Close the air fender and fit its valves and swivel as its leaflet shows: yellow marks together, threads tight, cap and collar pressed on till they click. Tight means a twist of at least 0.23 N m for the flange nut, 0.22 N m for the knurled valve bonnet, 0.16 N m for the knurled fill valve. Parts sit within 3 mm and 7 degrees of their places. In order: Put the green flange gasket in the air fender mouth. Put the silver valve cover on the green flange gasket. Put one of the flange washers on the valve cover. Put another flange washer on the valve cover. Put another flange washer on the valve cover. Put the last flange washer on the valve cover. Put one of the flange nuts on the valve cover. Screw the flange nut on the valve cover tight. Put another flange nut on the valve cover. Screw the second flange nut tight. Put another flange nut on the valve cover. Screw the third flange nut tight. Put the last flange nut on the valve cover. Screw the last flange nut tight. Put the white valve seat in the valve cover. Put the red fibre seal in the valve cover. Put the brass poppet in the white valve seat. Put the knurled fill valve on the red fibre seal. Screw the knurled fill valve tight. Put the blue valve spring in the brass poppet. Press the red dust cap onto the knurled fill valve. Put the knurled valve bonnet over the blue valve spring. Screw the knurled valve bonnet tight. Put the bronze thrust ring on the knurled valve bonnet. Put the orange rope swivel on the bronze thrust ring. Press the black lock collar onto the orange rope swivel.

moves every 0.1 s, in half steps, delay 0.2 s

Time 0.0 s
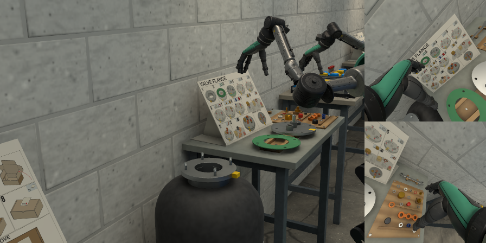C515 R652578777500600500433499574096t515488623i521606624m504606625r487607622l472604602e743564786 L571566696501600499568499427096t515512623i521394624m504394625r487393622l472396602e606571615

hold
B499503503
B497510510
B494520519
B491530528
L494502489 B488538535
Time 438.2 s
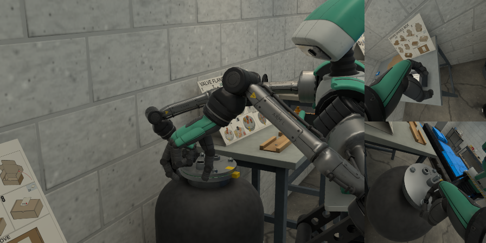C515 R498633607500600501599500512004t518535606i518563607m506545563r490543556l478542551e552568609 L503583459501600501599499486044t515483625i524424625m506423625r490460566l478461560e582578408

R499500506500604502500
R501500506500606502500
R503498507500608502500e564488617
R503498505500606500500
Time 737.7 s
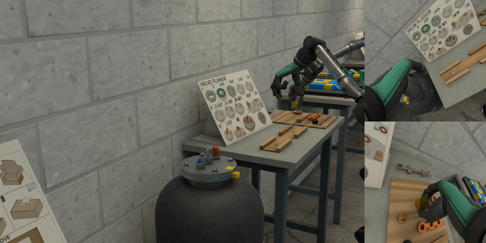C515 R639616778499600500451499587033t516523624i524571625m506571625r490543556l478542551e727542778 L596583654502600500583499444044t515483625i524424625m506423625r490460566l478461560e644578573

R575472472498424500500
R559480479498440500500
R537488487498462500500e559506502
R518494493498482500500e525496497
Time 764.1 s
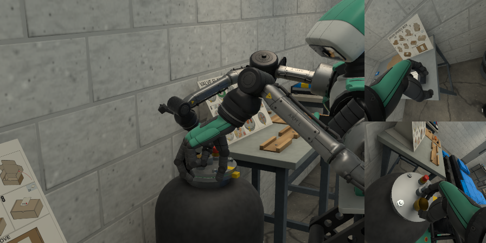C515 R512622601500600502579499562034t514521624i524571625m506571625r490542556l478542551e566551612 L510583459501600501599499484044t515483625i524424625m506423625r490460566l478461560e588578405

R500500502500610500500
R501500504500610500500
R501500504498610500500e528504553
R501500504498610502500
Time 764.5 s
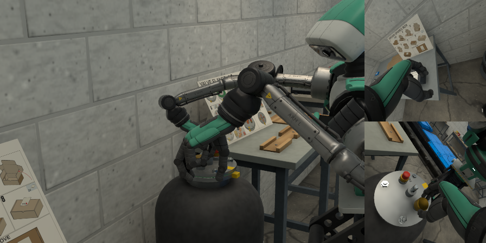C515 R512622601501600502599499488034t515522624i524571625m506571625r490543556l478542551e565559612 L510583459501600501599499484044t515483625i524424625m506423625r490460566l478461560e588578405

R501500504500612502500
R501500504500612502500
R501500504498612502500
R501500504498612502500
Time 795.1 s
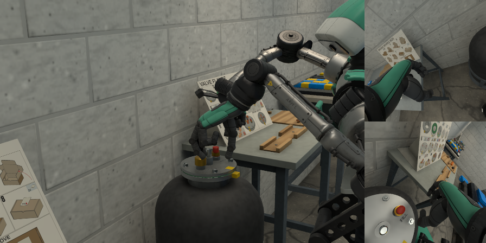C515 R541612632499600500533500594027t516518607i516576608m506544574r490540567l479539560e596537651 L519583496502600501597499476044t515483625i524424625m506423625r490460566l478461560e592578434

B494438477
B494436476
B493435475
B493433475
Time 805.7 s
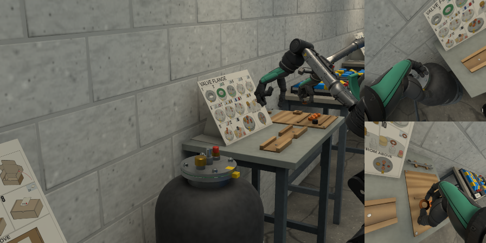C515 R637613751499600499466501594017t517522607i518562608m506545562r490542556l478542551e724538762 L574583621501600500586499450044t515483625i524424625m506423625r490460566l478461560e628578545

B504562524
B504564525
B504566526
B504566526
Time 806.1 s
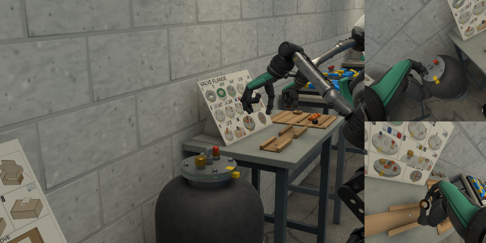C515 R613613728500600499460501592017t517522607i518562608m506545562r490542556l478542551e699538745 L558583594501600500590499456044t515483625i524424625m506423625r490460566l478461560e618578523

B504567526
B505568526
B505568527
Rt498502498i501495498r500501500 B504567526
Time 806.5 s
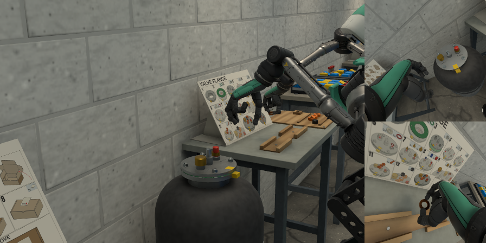C515 R588613701500600499453501588017t517522607i518562608m506545562r490542556l478542551e673538725 L543583563502600500593499463044t515483625i524424625m506423625r490460566l478461560e609578497

B504565526
B504564525
B504562524
B504559523
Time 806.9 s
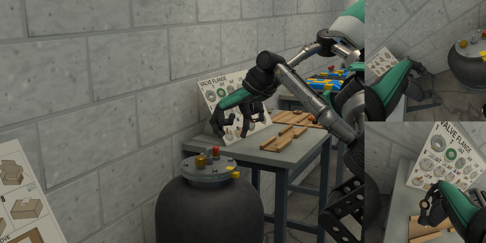C515 R565613671500600499447501585017t516522607i518562608m506545562r490543556l478542551e648538702 L531583530502600501595499470044t515483625i524424625m506423625r490460566l478461560e601578470

B504556522
B504552521
B503549519
B503544518
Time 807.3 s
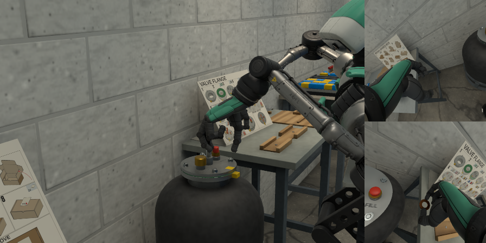C515 R547613645500600499441501581017t515522607i518562608m506545562r490543556l478542551e627538680 L522583502502600501597499476044t515483625i524424625m506423625r490460566l478461560e596578445

B503540515
B503535514
B502530512
B502525510
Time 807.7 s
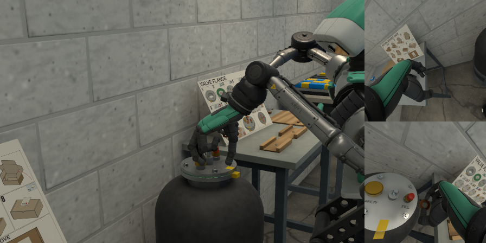C515 R534613624500600499437501578017t515522607i518562608m506545562r490543556l478542551e612538662 L517583480501600501598499481044t515483625i524424625m506423625r490460566l478461560e593578426

B502519507
B501514505
B500508503
hold
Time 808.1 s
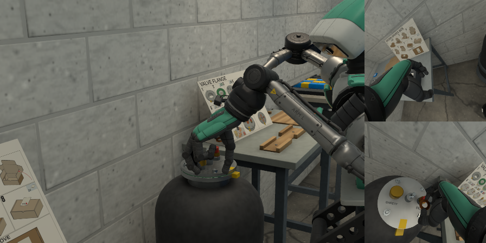C515 R528613612500600499435500576017t515522607i518562608m506545562r490543556l478542551e604538652 L514583468501600501599499483044t515483625i524424625m506423625r490460566l478461560e592578415

hold
hold
hold
hold
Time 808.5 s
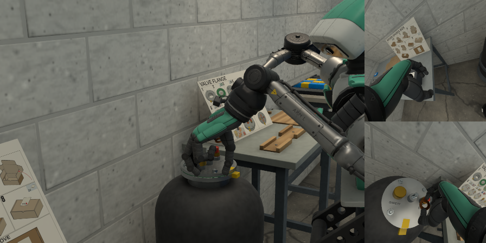C515 R528613611500600499435501576017t515522607i518562608m506545562r490543556l478542551e602538650 L514583467501600501599499484044t515483625i524424625m506423625r490460566l478461560e592578413

hold
hold
Rt501502499i501494497
hold
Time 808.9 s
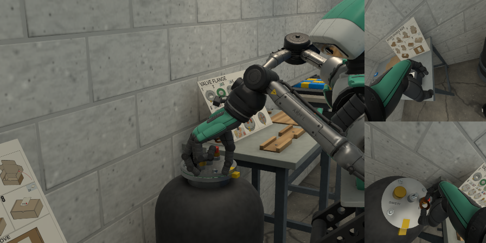C515 R528613611500600499435501576017t515522607i518562608m506545562r490543556l478542551e602538650 L514583467501600501599499484044t515483625i524424625m506423625r490460566l478461560e592578413

hold
R490500500500484500500
R480502500500464500500
R469502504500446500500
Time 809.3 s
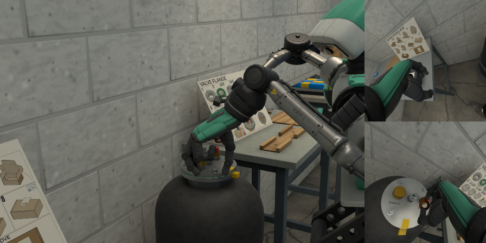C515 R527613611500600499434501575017t517522607i518562608m506545562r490543556l478542551e602538650 L514583467501600501599499484044t515483625i524424625m506423625r490460566l478461560e592578413

R463504503500434502500
R465510503502436502500
R471516502502448502500
R482518500500468502500
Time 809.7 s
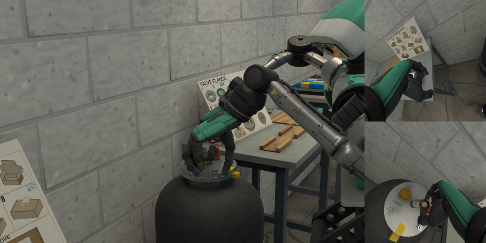C515 R521614612500600499410500544017t517522607i518562608m506545562r490543556l478542551e606541653 L514583467501600501599499484044t515483625i524424625m506423625r490460566l478461560e592578413

R492518500498484502500
R498512500
R500508500e498494498
Re498494498
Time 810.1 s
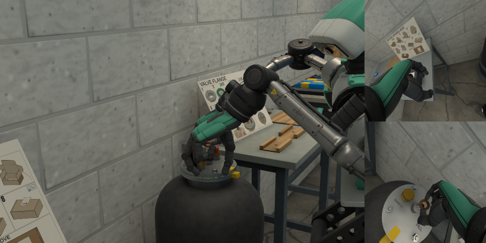C515 R517617612500600500403500525017t517522607i518562608m506545562r490543556l478542551e608544654 L514583467501600501599499484044t515483625i524424625m506423625r490460566l478461560e592578413

R500502500
hold
hold
hold
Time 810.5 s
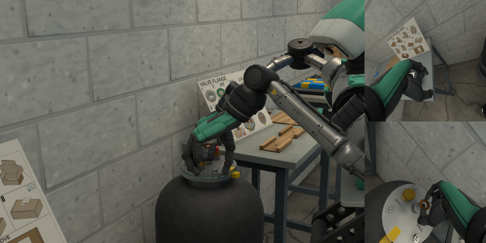C515 R517618612499600499403500525017t517522607i518562608m506545562r490543556l478542551e608544654 L514583467501600501599499484044t515483625i524424625m506423625r490460566l478461560e592578413

R501502504485500503500
R503504507471500504500
R502506509469500504500
R501508506477500504500
R502512502487500502500
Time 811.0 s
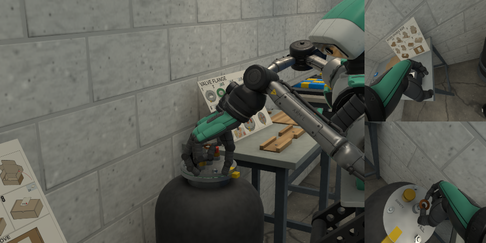C515 R517619612498599490403501525017t517522607i518562608m506545562r490543556l478542551e611546656 L514583467501600501599499484044t515483625i524424625m506423625r490460566l478461560e592578413

R500514498496500501500
R500508498
hold
hold
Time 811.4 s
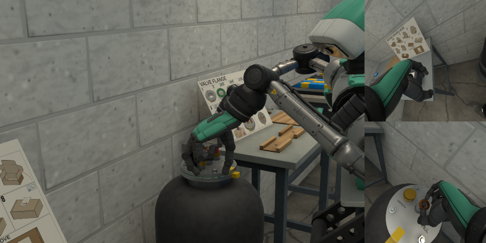C515 R517621612496598479403502525017t517522607i518562608m506545562r490543556l478542551e614549658 L514583467501600501599499484044t515483625i524424625m506423625r490460566l478461560e592578413

R502510500
R500522500
R500528500
R500524500
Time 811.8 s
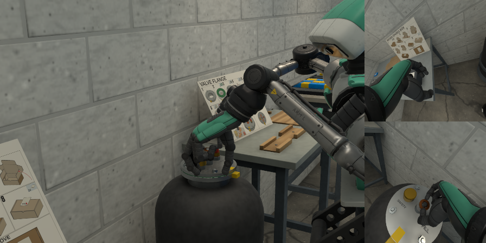C515 R518622612496598479403501525017t517522607i518562608m506545562r490543556l478542551e614550658 L514583467501600501599499484044t515483625i524424625m506423625r490460566l478461560e592578413

R502514500
Rt498502498l501500500
R500500500
hold
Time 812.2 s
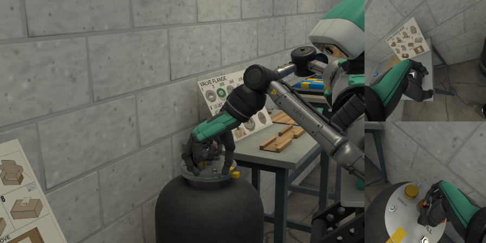C515 R518627612496598479403501525017t517522607i518562608m506545562r490543556l478542551e613551658 L514583467501600501599499484044t515483625i524424625m506423625r490460566l478461560e592578413

hold
Rt500502499i501495498
Rt500501500i500498499
Rt500499500i500501500
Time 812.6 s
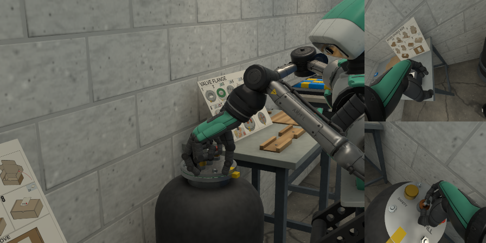C515 R517627612496598479403501525017t516521607i518562608m506545562r490543556l478542551e613552658 L514583467501600501599499484044t515483625i524424625m506423625r490460566l478461560e592578413

hold
Rt500498500i500502500
Rt499495500i499508500m500499503r500499502l500499502
Rt499492504i498514500m500499506r500497504l501498503
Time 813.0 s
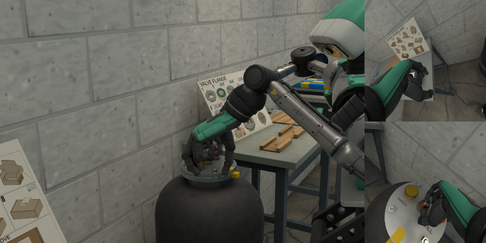C515 R517627612496598479403501525018t516521607i518562608m506545562r490543556l478542551e613552658 L514583467501600501599499484044t515483625i524424625m506423625r490460566l478461560e592578413

Rt500495502r500497505l501498505
Rt501499499m500500506r500499506l500499503
Rt501503497i500502499m500500506r500500504
Rr500501503l500500502
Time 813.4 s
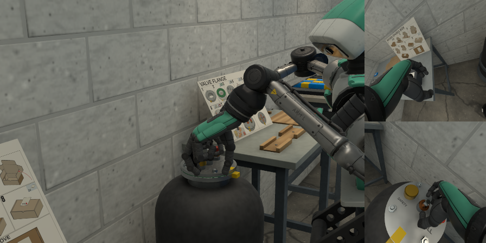C515 R517627612496598479403501525030t515514610i516575608m506544568r490540560l479540554e613552658 L514583467501600501599499484044t515483625i524424625m506423625r490460566l478461560e592578413

R500498500t500502499m500500503r500500502
Rr500500502
R500490500l500500502
R500478500
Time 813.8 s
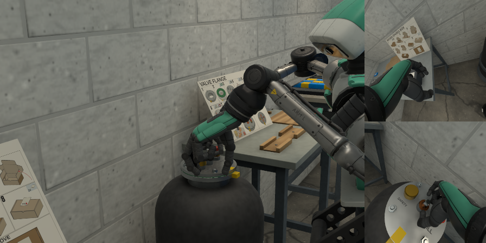C515 R518627612496598479403501525028t516517607i516576607m506544573r490541564l478540557e613552658 L514583467501600501599499484044t515483625i524424625m506423625r490460566l478461560e592578413

R500460500
R500446500l501500501e511476498
R500444500
R502452498
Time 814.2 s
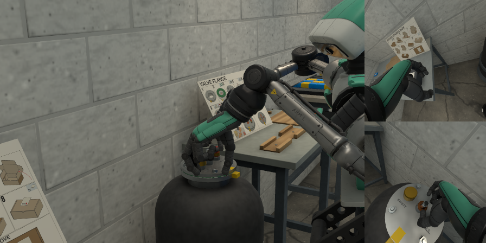C515 R517623612496598479403501525028t516517607i516576607m506544574r490540566l478540559e614550658 L514583467501600501599499484044t515483625i524424625m506423625r490460566l478461560e592578413

R500468498
R500486500
hold
hold
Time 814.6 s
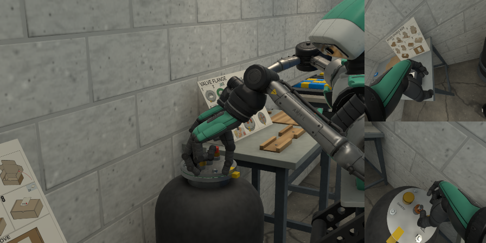C515 R518613612496598479403501525028t516517607i516576607m506544574r490540566l479539559e616547658 L514583467501600501599499484044t515483625i524424625m506423625r490460566l478461560e592578413

hold
Rt501499502i500502504m500500502
Rt502494510i500509512m499502516
Rt502484516i503520517m499514537
Rt500476514i504524512m499545547
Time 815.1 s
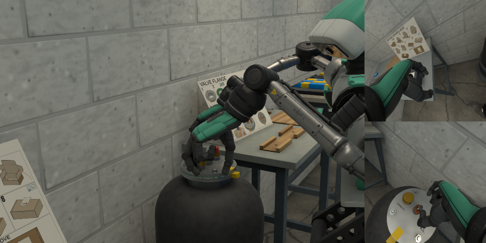C515 R518613612496598479403501525029t516517608i516578610m506544575r490540566l479539559e616546658 L514583467501600501599499484044t515483625i524424625m506423625r490460566l478461560e592578413

Rt498478507i506518504m501558534
Rt499487501i503508500m501547514
Rt498494499i504503500m501525501
hold
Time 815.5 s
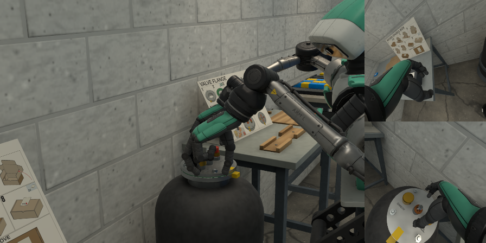C515 R518613612496598479403501525092t516491624i521604624m505591626r490540566l479539559e616546658 L514583467501600501599499484044t515483625i524424625m506423625r490460566l478461560e592578413

hold
hold
R502498498500516498500t500510502i500494501m500494500
R505498497503536496500t500516502i500489501m500489500
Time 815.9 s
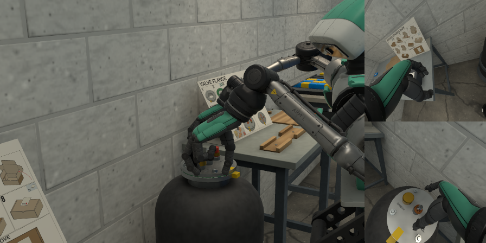C515 R518613612496598479403501525096t515488623i524604625m506606625r490540566l479539559e616546658 L514583467501600501599499484044t515483625i524424625m506423625r490460566l478461560e592578413

R507498495505556493500t500515501i500490500m500488500
R509500494508570491500t500510500m500488500
R509500494510578490500t500508499i500494499m500488500e429466457
R510500492511584488500t500511500i500490500m500488500e419466447
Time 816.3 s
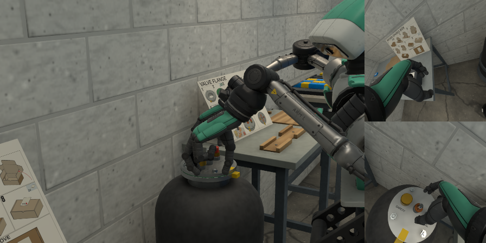C515 R519613612494598482414504551075t515503625i524592626m506595625r490540566l479539559e612545656 L514583467501600501599499484044t515483625i524424625m506423625r490460566l478461560e592578413

R507498493509586487500t500512500i500489500m500488500e418474441
R510500492509588487500t500504500i500489500m500490500e419486437
R509500494511588488500t500502500i500496500m500495500e423496436
R510498492510586490500t500502500i500495500m500497500e432504440
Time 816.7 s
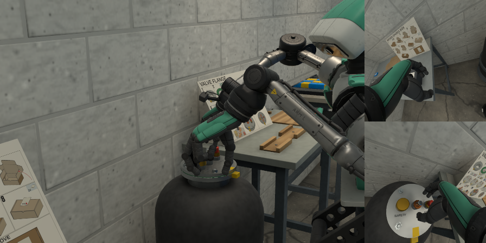C515 R520613611494599492458505591051t515515625i524582626m506580625r490540566l479539559e598539647 L514583467501600501599499484044t515483625i524424625m506423625r490460566l478461560e592577413

R509500494506586489500e442514446
R509502494504588491500t500503499m500497499e451514449
R509500494501588494500t501515497i499491499m500492498r500500498l500500498e459502449
R511500494500588498500t500501500i500499500m501500500r500500501l500499500e473504464
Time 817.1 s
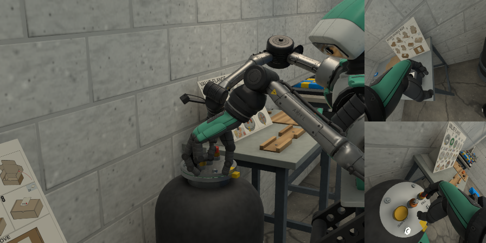C515 R523613610498600500520501598044t515517625i524576626m506576625r490540566l479539559e584539635 L514583467501600501599499484044t515483625i524424625m506423625r490460566l478461560e592578413

R511500496500588498500m500502501r500500501e480516478
R511500496500586498500r500500501l500500501
R509500496500586500500
R509500496500586500500i500501500
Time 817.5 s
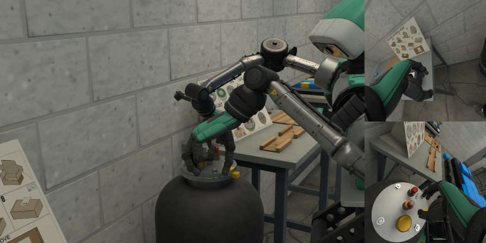C515 R525613609500600501574500567039t515520624i524574626m506574625r490540566l479539559e577541628 L514583467501600501599499484044t515483625i524424625m506423625r490460566l478461560e592578413

R511500498500584500500
R511500498500576500500
R509500498500562500500
R505498497500544500500
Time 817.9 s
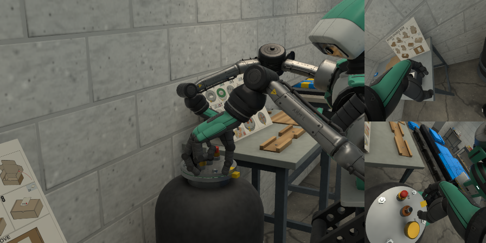C515 R527613608500600501599500513041t515519624i524575626m506575625r490540566l479539559e576546628 L514583467501600501599499484044t515483625i524424625m506423625r490460566l478461560e592578413

R502498498500524500500
hold
R500500500
hold
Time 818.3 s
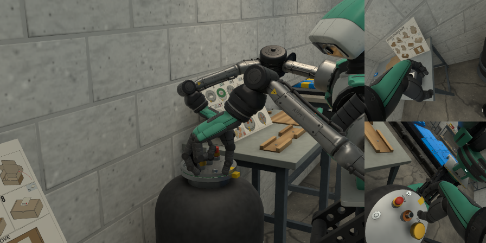C515 R528613608500600501599500486041t515519624i524575626m506575625r490540566l479539559e578548631 L514583467501600501599499484044t515483625i524424625m506423625r490460566l478461560e592578413

hold
B500497499
B499492497
B499487495
B498481493
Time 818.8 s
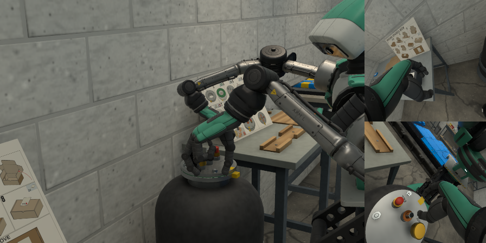C515 R528613608500600501599500486041t515519624i524575626m506575625r490540566l479539559e578548632 L514584467501600501599499483044t515483625i524424625m506423625r490460566l478461560e592578414

B498475490
B497469488
B497465486
B496460485
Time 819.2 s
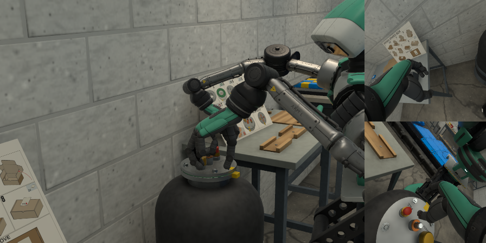C515 R533613618500600501599500483041t515519624i524575626m506575625r490540566l479539559e583548640 L516583478501600501598499481044t515483625i524424625m506423625r490460566l478461560e593578421

B495455483
B495451481
B494447479
B494444478
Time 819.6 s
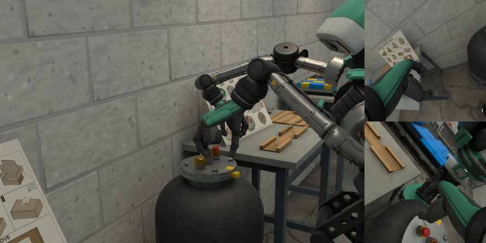C515 R545613638501600501598500479041t515519624i524575626m506575625r490540566l479539559e595548656 L521584499502600501597499477044t515483625i524424625m506423625r490460566l478461560e595578437

B494440477
B494438476
B493435475
B492434474
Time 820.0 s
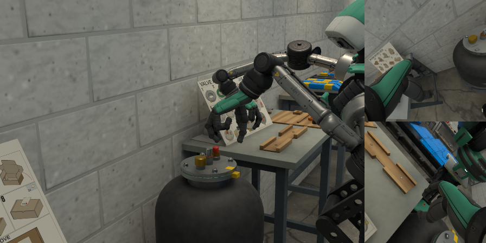C515 R562613665501600501596500473041t515519624i524575626m506575625r490540566l479539559e613548679 L530583527502600501596499470044t515483625i524424625m506423625r490460566l478461560e599578460

B492433474
B492432474
B493432474
B493432473
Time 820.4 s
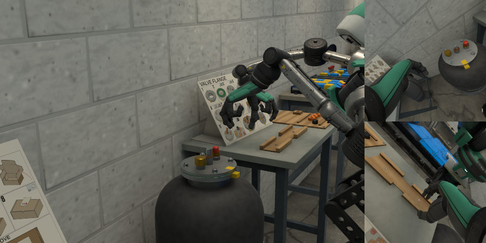C515 R585613694501600501594500466041t515519624i524575626m506575625r490540566l479539559e636548704 L542583559502600500593499463044t515483625i524424625m506423625r490460566l478461560e606578487

B493433474
B493434475
B493437475
B493439476
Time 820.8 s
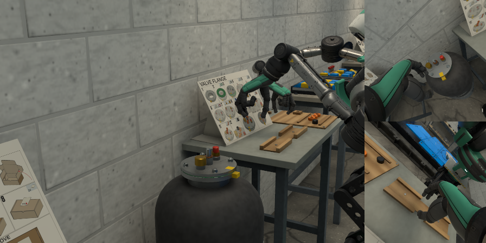C515 R609613723501600501591500459041t515519624i524575626m506575625r490540566l479539559e661548728 L557583591502600500590499457044t515483625i524424625m506423625r490460566l478461560e615578514

B493442477
B494444479
B495448480
B496452482
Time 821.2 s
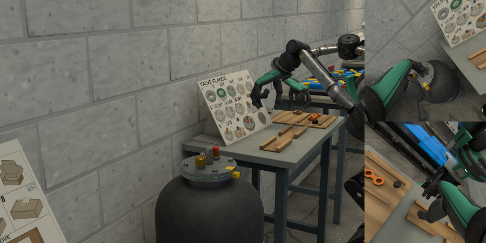C515 R634613746501600501588500452041t515519624i524575626m506575625r490540566l479539559e686548748 L572583618502600500587499450044t515483625i524424625m506423625r490460566l478461560e625578538

B496457483
B496461485
B496466487
B497472489
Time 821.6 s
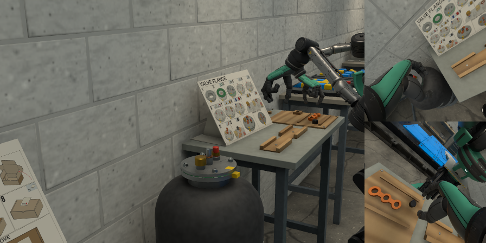C515 R653613763501600501585500448041t515519624i524575626m506575625r490540566l479539559e706548763 L585583639501600500584499446044t515483625i524424625m506423625r490460566l478461560e634578557

B498477491
B499483493
B499488495
hold
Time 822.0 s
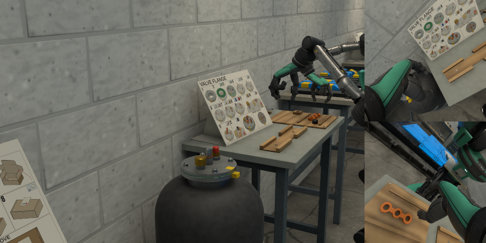C515 R665613772501600501584500445041t515519624i524575626m506575625r490540566l479539559e719548772 L593583650501600500582499443044t515483625i524424625m506423625r490460566l478461560e640578567

hold
hold
hold
hold
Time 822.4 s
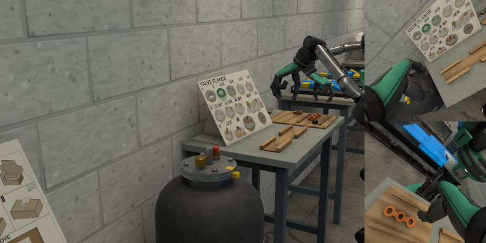C515 R667613774501600501583500445041t515519624i524575626m506575625r490540566l479539559e723548774 L595583652501600500582499443044t515483625i524424625m506423625r490460566l478461560e642578570

hold
R495514515
R486530530
R480544541
